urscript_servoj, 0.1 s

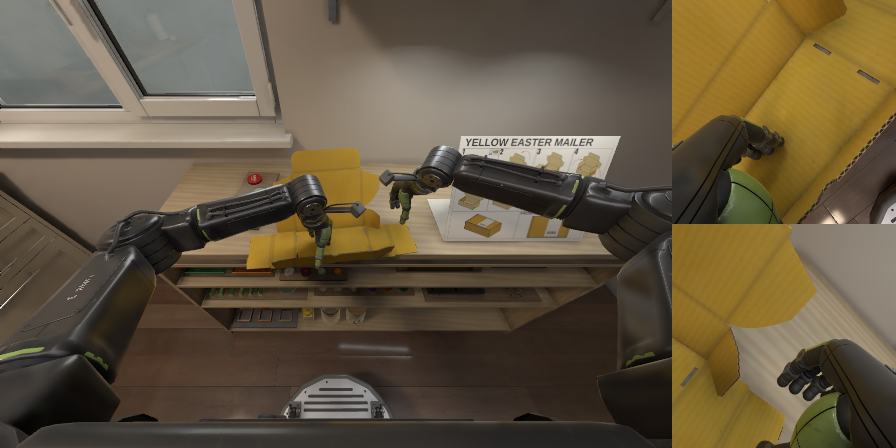R joints 87 44 -95 95 64 -63 52, 556 -183 940, -12 -1 -99, 98 12 -12, 55, tips 15 12 124, 21 81 126, 4 82 125, -13 83 122, -27 84 109. L joints 70 23 -80 97 60 -87 62, 453 36 890, -39 5 -92, -91 14 40, 96, tips 15 11 123, 21 -104 125, 4 -104 126, -12 -105 122, -28 -102 103. Torso joints 440. Base. Head 0 49. Camera 101 -1 1407, 66 0 -75, 0 -100 0
servoj([1.5231, 0.7640, -1.6666, 1.6665, 1.1165, -1.0919, 0.9089]) # right
rq_move(110) # right
set_thumb([0.015, 0.012, 0.124]) # right
set_index([0.021, 0.081, 0.126]) # right
set_middle([0.004, 0.082, 0.125]) # right
set_ring([-0.013, 0.083, 0.122]) # right
set_little([-0.027, 0.084, 0.109]) # right
servoj([1.2140, 0.4056, -1.3906, 1.6885, 1.0389, -1.5226, 1.0887]) # left
rq_move(0) # left
set_thumb([0.015, 0.011, 0.123]) # left
set_index([0.021, -0.104, 0.125]) # left
set_middle([0.004, -0.104, 0.126]) # left
set_ring([-0.012, -0.105, 0.122]) # left
set_little([-0.028, -0.102, 0.103]) # left
set_torso([0.440])
set_base([0.000, 0.000, 0.0000])
set_head([-0.0011, 0.8483])

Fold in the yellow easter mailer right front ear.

servoj([1.4829, 0.7409, -1.6744, 1.6239, 1.0858, -1.0579, 0.9075]) # right
rq_move(109) # right
set_index([0.021, 0.081, 0.125]) # right
servoj([1.2016, 0.3999, -1.3950, 1.6624, 1.0679, -1.5252, 1.0709]) # left
set_thumb([0.015, 0.011, 0.124]) # left
set_index([0.021, -0.106, 0.124]) # left
set_middle([0.005, -0.104, 0.127]) # left
set_little([-0.028, -0.104, 0.102]) # left
set_base([0.000, 0.000, -0.0002])
